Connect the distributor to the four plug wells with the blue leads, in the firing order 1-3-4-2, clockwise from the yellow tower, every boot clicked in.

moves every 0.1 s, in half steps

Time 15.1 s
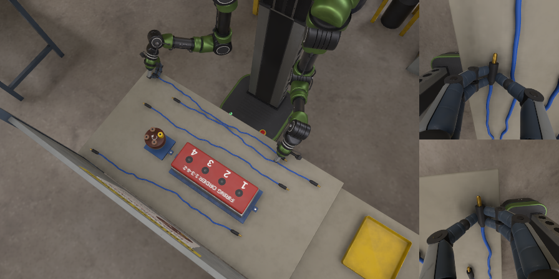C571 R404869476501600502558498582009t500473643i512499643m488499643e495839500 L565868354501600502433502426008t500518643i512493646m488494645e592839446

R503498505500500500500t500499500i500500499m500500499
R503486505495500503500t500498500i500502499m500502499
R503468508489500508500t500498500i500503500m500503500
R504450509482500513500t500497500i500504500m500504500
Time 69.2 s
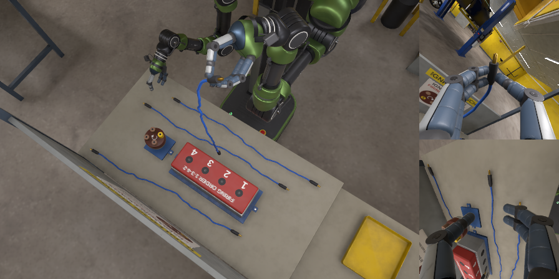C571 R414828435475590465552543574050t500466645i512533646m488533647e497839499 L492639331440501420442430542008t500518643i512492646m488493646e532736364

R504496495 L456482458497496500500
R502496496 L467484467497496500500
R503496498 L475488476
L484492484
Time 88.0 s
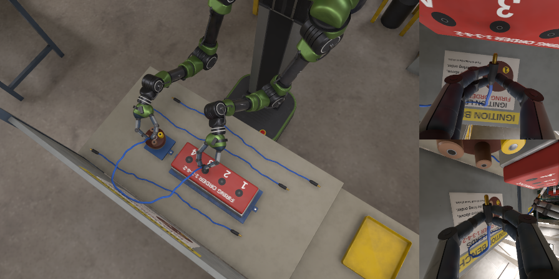C571 R413814363522532408597499523008t500486644i512512646m488511646e474832475 L472813330447540425582503443008t500518644i512493646m488494646e555830418

hold
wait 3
L503498500
R504496499 L504498499
hold
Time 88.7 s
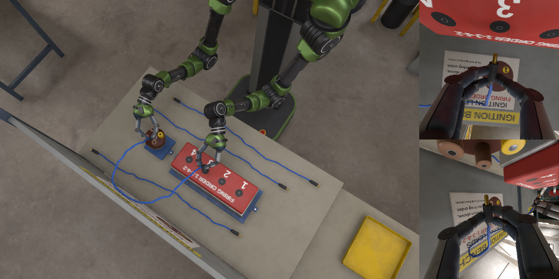C571 R413814363522532408597499523008t500486644i512511646m488511646e474832475 L472813330447540425582503443008t500518644i512493646m488494646e555830418

L504498499
hold
hold
hold
R502508503492500499500 L504508502490500507500
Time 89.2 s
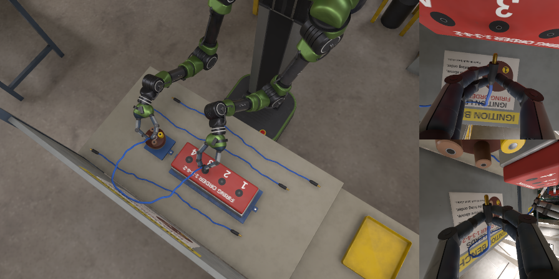C571 R413814363522532408597499523008t500486644i512511646m488511646e474832475 L472813329447540425582503443008t500518644i512493646m488494646e555830418

R503518508483500497500 L505518504480500514500
R503530510474498494500 L508530504469500522500
R503532510468500493500 L509532506462500527500
R501534512467500494500 L507534507462500527500
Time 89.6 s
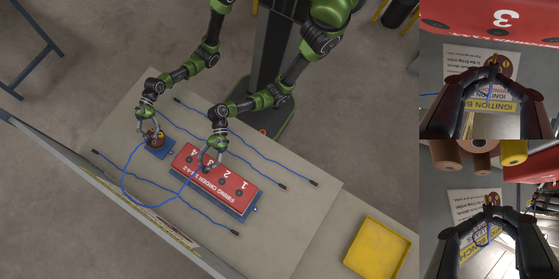C571 R414818364523518404597500523008t500486644i512511646m488511646e477834479 L473817330443520420582503443008t500518644i512493646m488494645e561833422

R500532510469500495500 L506532505464500525500
R500526510475500496500 L503526505471500521500
R500520507480500497500 L505520504479502515500t500470484i500524487m500523487
R501514504 L503516505487502509500
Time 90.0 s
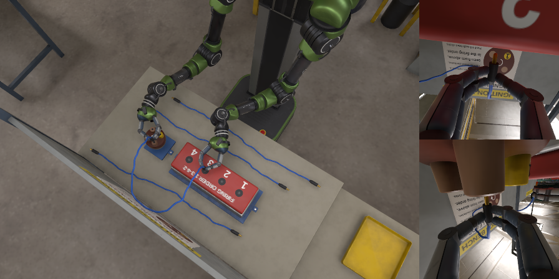C571 R413822365524504403597500524008t500486644i512511646m488511646e480835482 L474821330442501418581503442008t500518644i512492646m488493646e567835425

R501512502 L504512502
R503510500497502500500 L503512500
R503512500 L503510500
R503512500 L503512500
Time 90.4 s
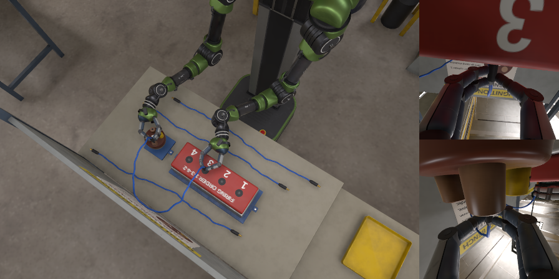C571 R413824366523502403597501523008t500486644i512511646m488511646e480835483 L474824330442499419581503442008t500518643i512492646m488493646e568836426

R504512502 L503514500
R502514503 L501516502
R501516502 L501516502
hold
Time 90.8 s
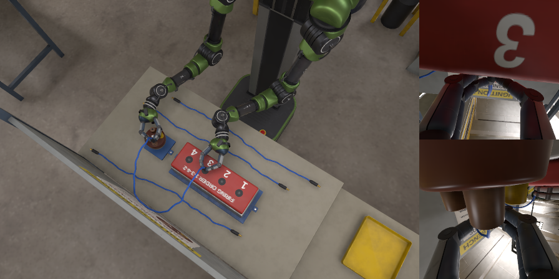C571 R413827366523502403597501523008t500486644i512511646m488511646e481835483 L474826330442498419581503442008t500518643i512492646m488493646e568836426

R503508500 L503508500
hold
hold
hold
R503510500 L501510502
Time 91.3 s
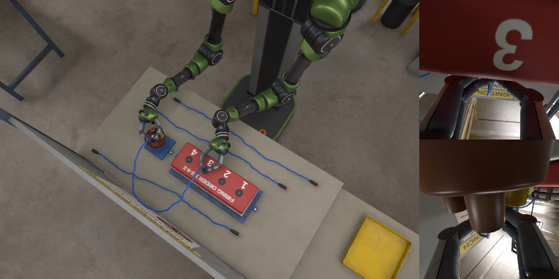C571 R413827366523501403597501523008t500486644i512511646m488511646e481835483 L474826330442498419581503442008t500518643i512492646m488493646e568836426

R503518500 L501518502
R501522502 L501524502
R501522502 L501522502
R501526502 L503526500
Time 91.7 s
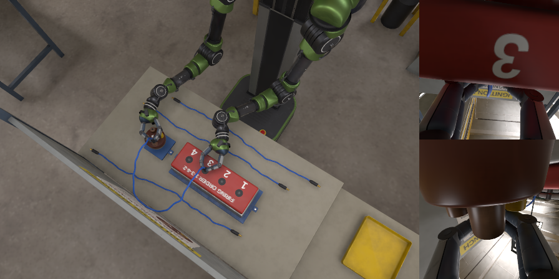C571 R413828366523501403597501523008t500485644i512511646m488511646e481835483 L474828330442498419581503442008t500518643i512492646m488493646e568836426

R503530500 L502530499
hold
R502520499 L500520500
R503510500 L500510500
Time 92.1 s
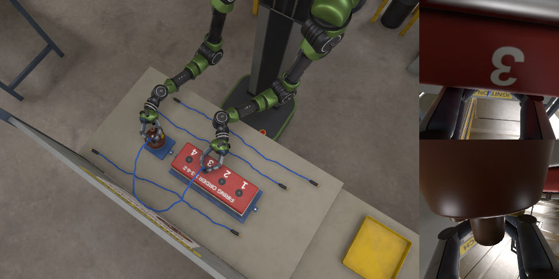C571 R413830366522500403597501522008t500485644i512511646m488511646e480835483 L474829330442497419581503442008t500518643i512492646m488493646e568836426

R503500500t500531482i500476487m500476487 L500500500
hold
R503500500 L500500500
L501500502
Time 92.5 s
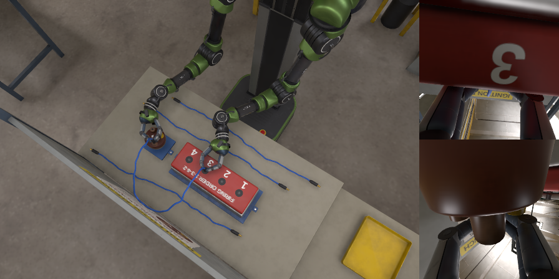C571 R413829366523502403597501523008t500486644i512511646m488511646e481836483 L474829330442498419581503442008t500518643i512492646m488493646e568836426

hold
hold
R501498502500500500500
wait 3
Rt500526485i500478489m500478489 Lt500474487i500521489m500520489
Rt500512495i500491496m500491496 Lt500489496i500509496m500509496
R503500500t500499500i500501500m500501500 Lt500501500i500499500m500499500
Rt500498500i500502500m500502500 Lt500502500i500498500m500498500
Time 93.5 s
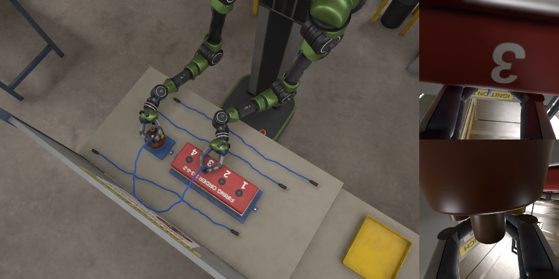C571 R413829366523502403597501523012t500484644i512513646m488513646e481835483 L474829330442499419581503442011t500520644i512491646m488492646e568836426

Rt500497500i500502500m500502500 Lt500502500i500497500m500497500
Rt500497500i500503500m500503500 Lt500503500i500496500m500496500
Rt500489500i500512500m500512500 Lt500512501i500484500m500483500
Rt500481501i500520500m500520500 Lt500524501i500476500m500475500
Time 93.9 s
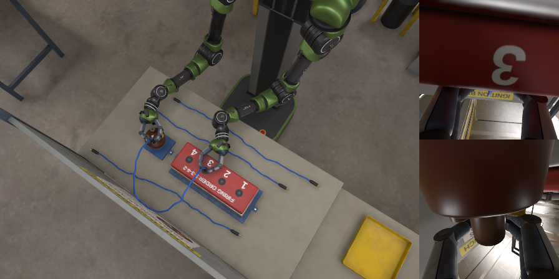C571 R413830366523502403597500523027t500476645i512520646m488520647e481836483 L474829330442499419581502442029t500528645i512482646m488482646e568836426

Rt500481501i500522500m500521500 Lt500520501i500477500m500476500
Rt500488501 Lt500509500
Rt500495500i500507500 Lt500499500m500493500
Lt500496500i500497500
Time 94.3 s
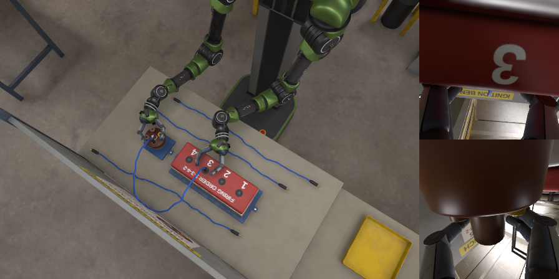C571 R413830366523502403597501523059t500461646i512538646m488537646e481836483 L474829330442499419581502442061t500541645i512463646m488463646e568836426

hold
R502498503 L504498502
R502496506 L505498504
R500494510501498502500 L509496509
R497492517 L514494512
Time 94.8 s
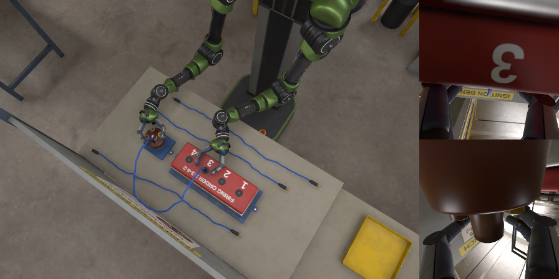C571 R413829366523502403597501523060t500461645i512538647m488538646e481836483 L474829331442499419581502442059t500539645i512462646m488463646e569836426

R492490527504498502500 L525488514497502500500
R485484538505496504500 L538484515492506496500
R475476545510492510500 L558476506484514492500
R465470547512488516500 L577470497475520486500
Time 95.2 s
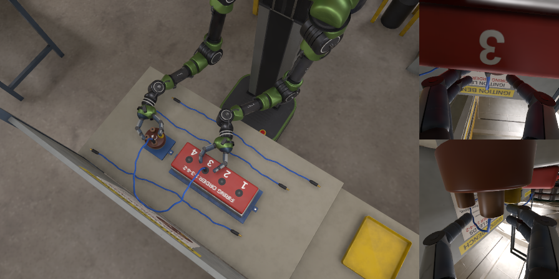C571 R411828371525505403597502525060t500461645i512538647m488538646e480836485 L479826333439497421580499439059t500539645i512462646m488463646e574838429

R455466547519484523500 L594464485468524479500
R448464544522482528500 L608460475462528471500
R442468539526480530500 L613464469460528464500
R441474534530480532500 L616468467461528459500
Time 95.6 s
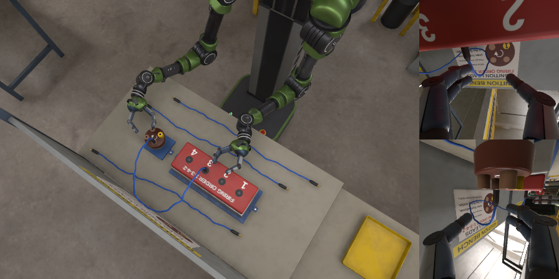C571 R403823379532520407593512535060t500461645i512538647m488538646e472833483 L495820329427493432568475431059t500539645i512462646m488463646e588839436

R440484530533480533500 L615478468468526454500
R441494524534480535500 L612488467474524450500
R443504520536480533500 L607496468479522446500
R444512515535480532500 L600502468482520444500
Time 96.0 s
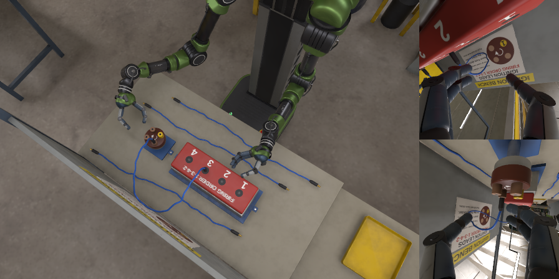C571 R393822383536543417585521548060t500461645i512538647m488538646e460827478 L513818324418504444546447429059t500539645i512462646m488463646e593839442

R448522513535480532500 L595510467486518442500
R450528509535482532500 L586516466490518441500
R453534509536482531500 L578526462496518439500
R454536508536482531500 L570532460500518438500
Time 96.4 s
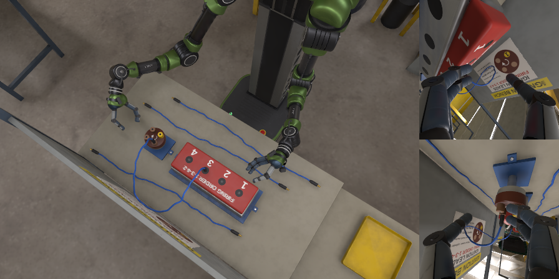C571 R384827385535565432575524562060t500461645i512538647m488538646e450820474 L527820318417528451518431429059t500539645i512462646m488463646e590839439

R456538507535480529500 L562538459505518438500
R457540506534480527500 L554542459509516440500
R460542506534480527500 L544546459513516439500
R462542505533482526500 L535548460513516439500
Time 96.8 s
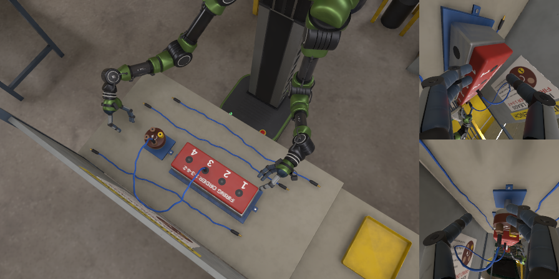C571 R376834387530582451563522574060t500461645i512538647m488538646e444813469 L536828312428557461487433427059t500539645i512462646m488463646e589839427

R465542505531482527500 L526550460516518440500
R465544505531482527500 L518552460517518441500
R466544507531480527500 L508556463518520443500
R467544506531480527500 L502556464518520443500
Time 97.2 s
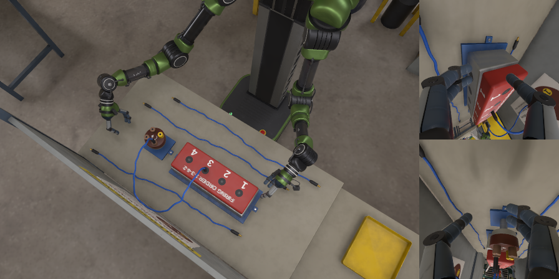C571 R370842388522593469552516584060t500461645i512538647m488538646e440808464 L540838305448581474459449424059t500539645i512462646m488463646e587836412

R469542508530480525500 L494558467520520442500
R470544509530480525500 L491556470521520443500
R470540509529480524500 L487554475522520445500
R474540508528480522500 L487552478520520449500
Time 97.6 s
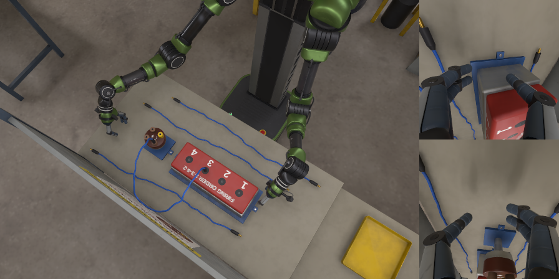C571 R364850389511599488540507592060t500461645i512538647m488538646e437802460 L539848300475596490438476426059t500539645i512462646m488463646e582830398

R479532508524482520500 L486544483518518453500
R483526507522486517500 L489536488515516462500
R487518506515490511500 L493524493512512472500
R493510505510492507500 L495514496507508483500
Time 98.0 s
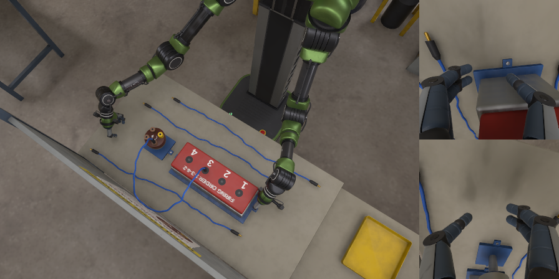C571 R360855390502600502531498595060t500461645i512538647m488538646e436798456 L538855298498600501427499431059t500539645i512462646m488463646e576825389

hold
hold
hold
hold
B501500500
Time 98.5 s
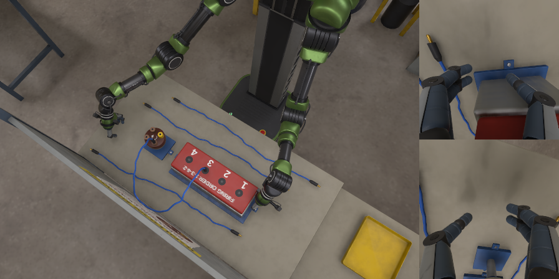C571 R360856391500600504529496596060t500461645i512538647m488538646e436797456 L537856297502600502426503432059t500539645i512462646m488463646e574824388

B503499500
B505499500
B507498500
R501500502 B509498500
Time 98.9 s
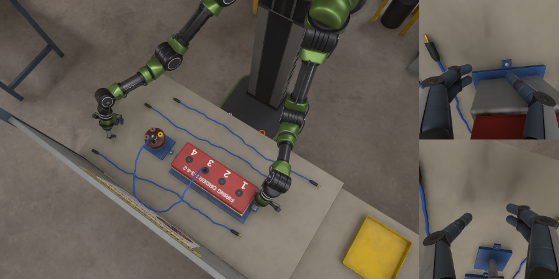C571 R359856390500600504529496596060t500461645i512538647m488538646e434797455 L536856296501600502426502432059t500539645i512462646m488463646e573823386

B510497500
B510498500
B509498500
B508498500
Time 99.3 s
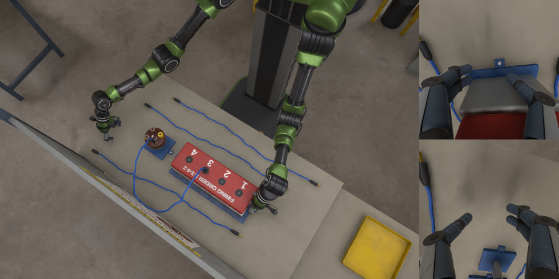C571 R355856387500600504529496596060t500461645i512538647m488538646e431797452 L533856293502600502426503432059t500539645i512462646m488463646e570824384

B506498500
B505499500
hold
hold
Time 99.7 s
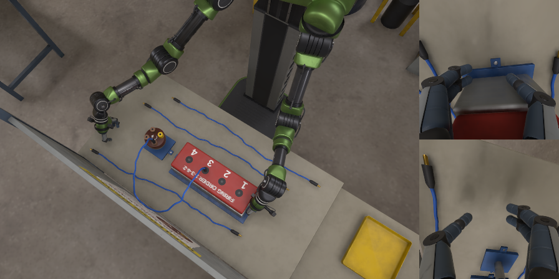C571 R354856386500600504529496596060t500461645i512538647m488538646e430797451 L531856292502600502426502432059t500539645i512462646m488463646e568824382

B501499500
B502499500
B503499500
L500500500 B504499500
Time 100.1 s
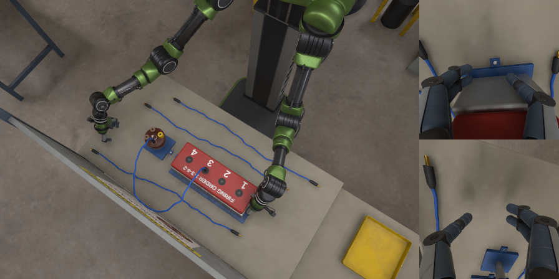C571 R353856385500600504529496596060t500461645i512538647m488538646e429797450 L531856292501600502426502432059t500539645i512462646m488463646e568824382

B505499500
B505499500
B505499500
B505499500
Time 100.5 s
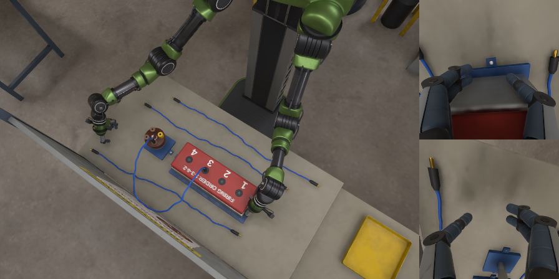C571 R352856384500600504529496596060t500461645i512538647m488538646e428797449 L529856290502600502426502432059t500539645i512462646m488463646e566824381

B505499500
B504499500
B503499500
B502499500
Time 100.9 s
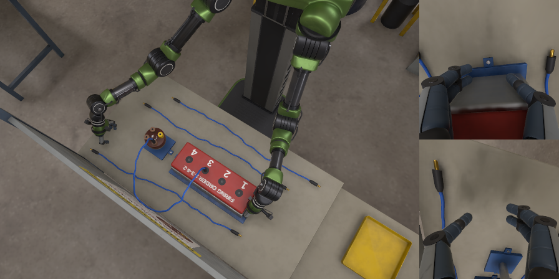C571 R350856382500600504529496596060t500461645i512538647m488538646e426797448 L528856289502600502426503432059t500539645i512462646m488463646e565824379

B502499500
hold
hold
hold
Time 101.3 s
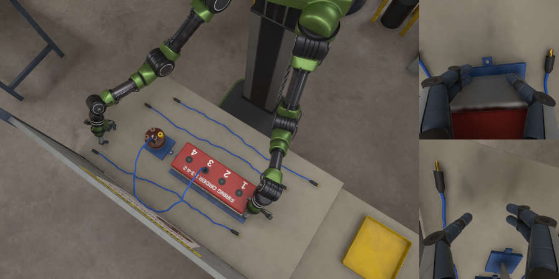C571 R350856382500600504529496596060t500461645i512538647m488538646e426797447 L527856289501600502426502432059t500539645i512462646m488463646e565824379

hold
hold
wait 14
R502498503497500502500t500505500i500495500m500495500
R503498505493500505500t500512500i500488500m500488500 L502498499498500501500
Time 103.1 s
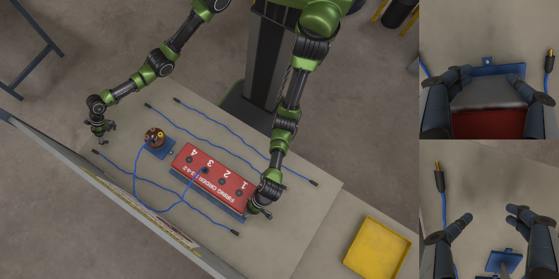C571 R350856382500600503529497596055t500464645i512536647m488536646e426798447 L527856289501600502426502432059t500539645i512462646m488463646e565824379

R505498511487500509500t500509498i500493499m500493499 L505498494496500505500
R509498516478500511500t500502500i500498500m500498500 L508498487493500507500
R512498524471500511500t500502500i500498500m500498500 L513498476488500511500
R514496530465500510500t500515497i500488498m500488498 L512498469484500516500
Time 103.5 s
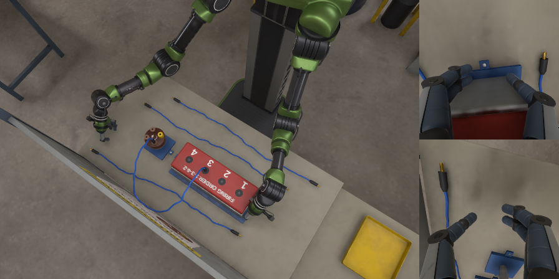C571 R351856384494599491529511595041t500471645i512529646m488529646e431807453 L528856286497600498426496432059t500539645i512462646m488463646e566824379

R513496532466500507500t500502500i500497500m500497500 L513498466483498517500
R514496530469500505500t500507499i500494499m500494499 L512498469484498516500
R511498522477500502500t500495502i500503501m500503501 L511498477488498511500
R508498514486500500500i500502501m500502501 L508498484493500507500
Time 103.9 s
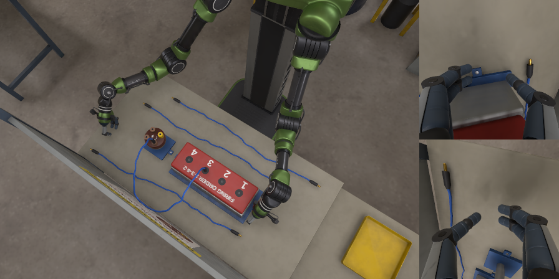C571 R353855388491596474528527592031t500476645i512524646m488524646e437816461 L530856281489599490428485432059t500539645i512462646m488463646e568825380

hold
R502498503497500500500
R501500502t500499500
hold
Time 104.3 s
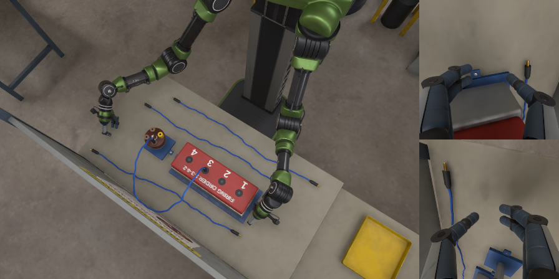C571 R353856389492596473528529591035t500473645i512526647m488526647e437817463 L530856280488599489428484433059t500539645i512462646m488463646e569825380

L501498502
hold
B503499500
B512497500
B525495500
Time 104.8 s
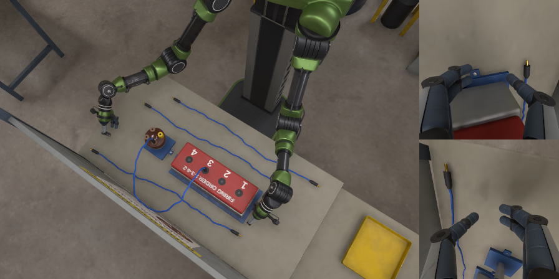C571 R352855388491596472528529591036t500473645i512526647m488526647e436817462 L529855279488599489428483433059t500539645i512462646m488463646e567825379

B537492500
B544491500
B545490500
B541491500
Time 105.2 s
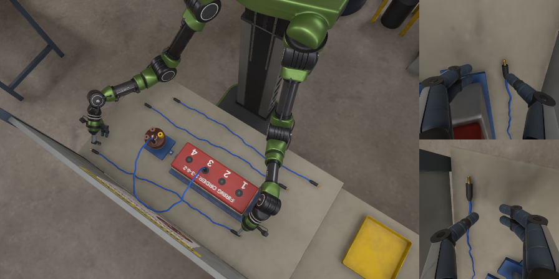C571 R339856375492596473528528592036t500473645i512526647m488526647e423817450 L516856267488599489428484433059t500539645i512462646m488463646e555824367

B533493500
B521496500
hold
hold
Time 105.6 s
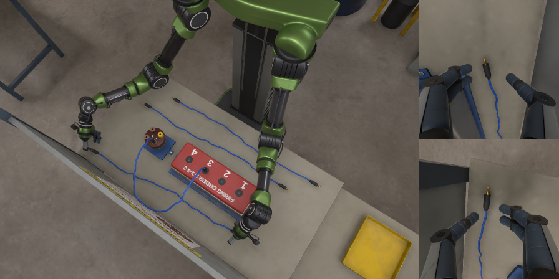C571 R331856369492596473529528592036t500473645i512526647m488526647e417818444 L509856260488599489428484433059t500539645i512462646m488463646e548825361

hold
hold
hold
hold
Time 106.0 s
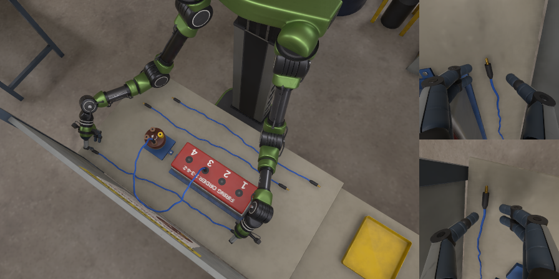C571 R332855370492596473528529591036t500473645i512526647m488526647e417817444 L510855261488599489428483433059t500539645i512462646m488463646e548825361

hold
hold
hold
hold
